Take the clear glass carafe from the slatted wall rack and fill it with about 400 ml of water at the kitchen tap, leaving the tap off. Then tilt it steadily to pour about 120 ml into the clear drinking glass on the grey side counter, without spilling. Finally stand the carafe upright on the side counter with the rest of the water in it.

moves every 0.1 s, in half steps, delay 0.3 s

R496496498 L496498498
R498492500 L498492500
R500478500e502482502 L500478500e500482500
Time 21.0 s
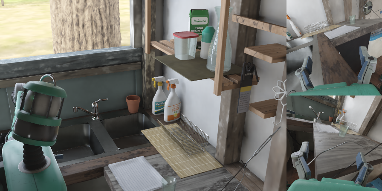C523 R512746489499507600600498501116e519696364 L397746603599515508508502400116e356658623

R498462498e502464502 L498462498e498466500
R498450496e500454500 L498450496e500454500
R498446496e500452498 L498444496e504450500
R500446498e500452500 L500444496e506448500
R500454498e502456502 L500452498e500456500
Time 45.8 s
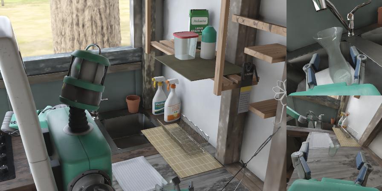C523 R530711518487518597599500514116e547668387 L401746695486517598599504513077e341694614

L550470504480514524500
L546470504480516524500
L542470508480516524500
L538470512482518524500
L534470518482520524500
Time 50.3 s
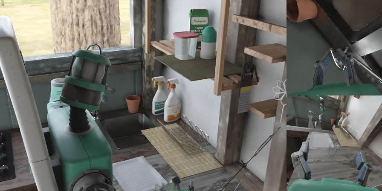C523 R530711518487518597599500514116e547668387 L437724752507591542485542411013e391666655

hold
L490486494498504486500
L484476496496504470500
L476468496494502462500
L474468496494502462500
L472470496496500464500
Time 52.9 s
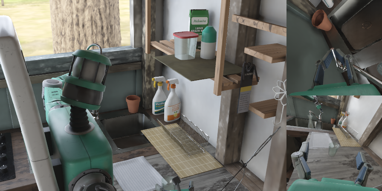C523 R530711518487518597599500514116e547668387 L430717754554577533508535407009e381665652

hold
hold
hold
hold
hold
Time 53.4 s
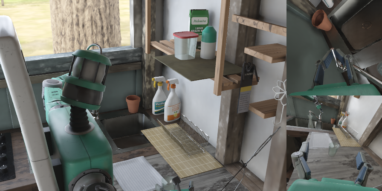C523 R530711518487518597599500514116e547668387 L430717754554577533508535407009e381665652

hold
hold
hold
hold
hold
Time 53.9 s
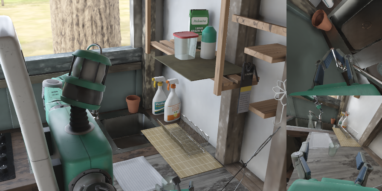C523 R530711518487518597599500514116e547668387 L430717754554577533508535407009e381665652

hold
hold
hold
hold
hold
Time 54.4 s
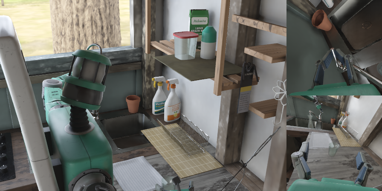C523 R530711518487518597599500514116e547668387 L430717754554577533508535407009e381665652

hold
hold
hold
hold
hold
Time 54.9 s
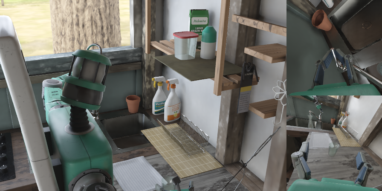C523 R530711518487518597599500514116e547668387 L430717754554577533508535407009e381665652

hold
hold
hold
hold
L488490494502502504500
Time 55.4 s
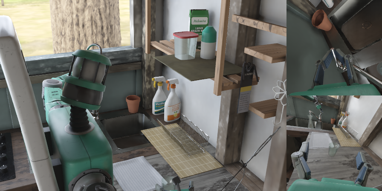C523 R530711518487518597599500514116e547668387 L430717754554577533508535407009e381665652

L496496492504502518500
L506504490508502532500
L516510488508504540500
L520516488508504542500
L518518488508504542500
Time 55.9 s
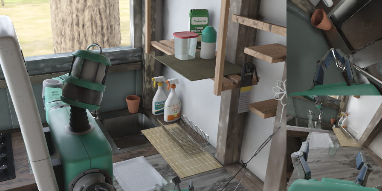C523 R530711518487518597599500514116e547668387 L430717754553578533507535407009e381665652

L516518488508504540500
L514520488508504538500
L514522490508504538500
L510520490506504532500
L506514490504504524500
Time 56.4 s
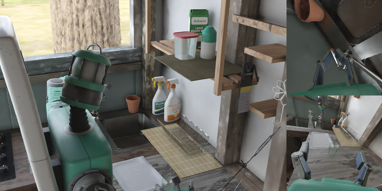C523 R530711518487518597599500514116e547668387 L435721753519590539493541409009e388665654

L504510490500506514500
L502510490498506508500
hold
hold
L504508490498506504539
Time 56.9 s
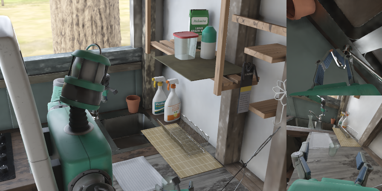C523 R530711518487518597599500514116e547668387 L437725753498590544484543411009e395666656

hold
hold
hold
hold
hold
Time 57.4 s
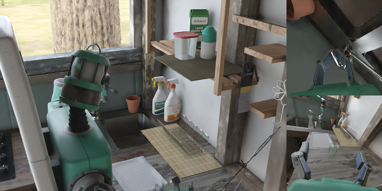C523 R530711518487518597599500514116e547668387 L437725753497590543482542411011e395666656

L496490494500500498500
L496480492500500496500
L494466486500500492500
L492452478498500486500
L488446464500494482500
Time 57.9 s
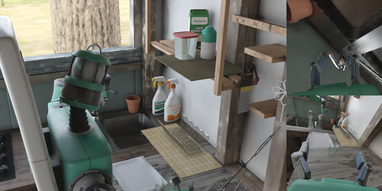C523 R530711518487518597599500514116e547668387 L438726752497590543480542411048e395666656

L488448448506486480500
L488458436510478480500
Re504502506 L488470434510474480500e428494468
L490484436512474480500e436490468
L490496440512474480500
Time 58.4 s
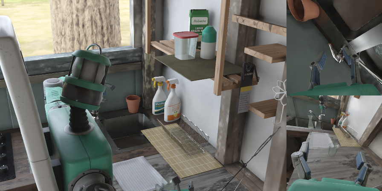C523 R530711518486518597599500514116e547668387 L436716746506590544488544411048e381665652

L490508446514474478500
L488516452514476478500
L488520452514476480500
L488522452514476480500
L490522454514476478500
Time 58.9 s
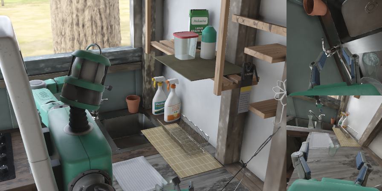C523 R530711518487518597599500514116e547668387 L433712729510581557521555419048e362663643

L490522454514476478500
L488522452514476478500
L486522452514476478500
L488520454516476478500
L488520454516476478500e490508490
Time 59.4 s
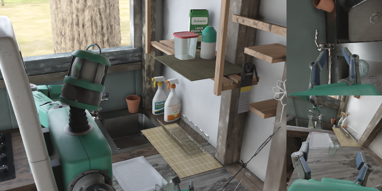C523 R530711518487518597599500514116e547668387 L431718718511571569546558433048e353665635

L488522454514476478500e496510494
L488522452514476478500e496520494
L488520454516476478500e500520498
L484522456516476480500
L480522460516478478540
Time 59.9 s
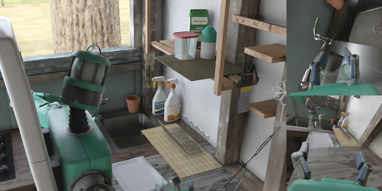C523 R530711518487518597599500514116e547668387 L427726704507557582573553457048e348668631

L476522466516478476540
L470522470516480476540
L466520474518482476540
L460522478520482476540
L454522484520482476520
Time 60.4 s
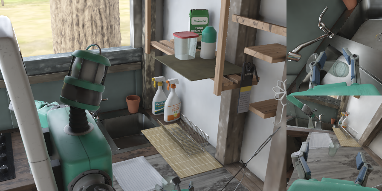C523 R530711518487518597599500514116e547668387 L423733693499544590589541481048e348674630

L452522488520484476500
L450520490520486476500
L450520492520486478500
L454518492518486478500
L462514494514490482500
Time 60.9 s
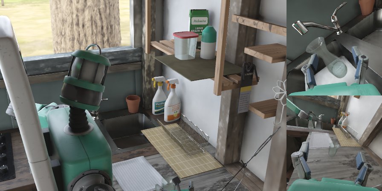C523 R530711518487518597599500514116e547668387 L412740689492528596598521502097e345680626

L470508494510492488500
L482504496508496492500
Le502502502
L498498498
hold
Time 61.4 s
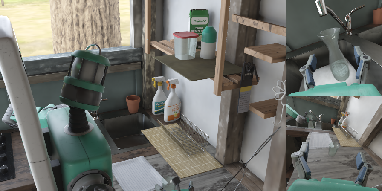C523 R530711518487518597599500514116e547668387 L402744687486516598599503514098e342687619

hold
L498498506500500500482
L496500516
L494502528
L492504538
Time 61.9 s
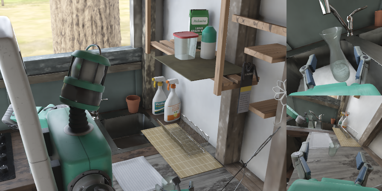C523 R530711518487518597599500514116e547668387 L400745687485514598599500515098e342687620

L492506546
L492508550
L492506546
L492504540
L494502530
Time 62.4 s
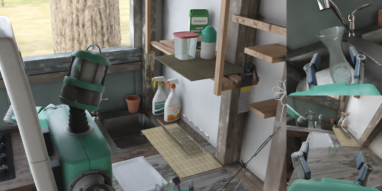C523 R530711518487518597599500514116e547668387 L399747696485514598599500515080e344687622

L496500520
L496498508
hold
hold
L498496496500500500460
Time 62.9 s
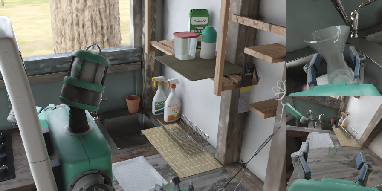C523 R530711518487518597599500514116e547668387 L397749707485514598599500515080e347688625

L498496498500500500460
L500496498500500500460
hold
L498496496500500500460
L498496496500500500460
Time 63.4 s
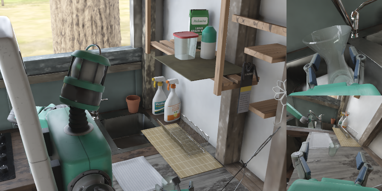C523 R530711518487518597599500514116e547668387 L397749707485514598599500515080e347688625

hold
hold
hold
hold
L498490498
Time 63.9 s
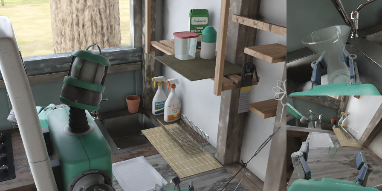C523 R530711518487518597599500514116e547668387 L397749707485514598599500515037e347687625

L500482494
L504478476
L510478452
L514482434
L516476430
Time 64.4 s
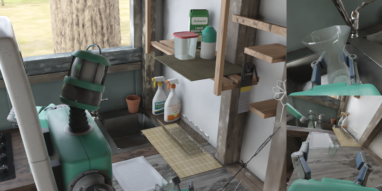C523 R530711518487518597599500514116e547668387 L397749707485514598599500515037e346687625

L514452438
L512424454
L510402470
L510390484502502500500
L512384490502506500500
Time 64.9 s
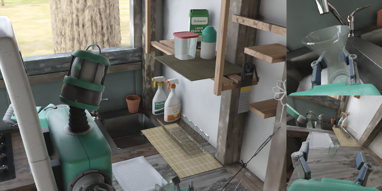C523 R530711518487518597599500514116e547668387 L400743692485515598599501515037e342686620

L516384494504510498500
L524388496504514498500e480462476
L538394500502518500500e490466488
L564416506502524500500e506476512
L586440510504530498500e518490530
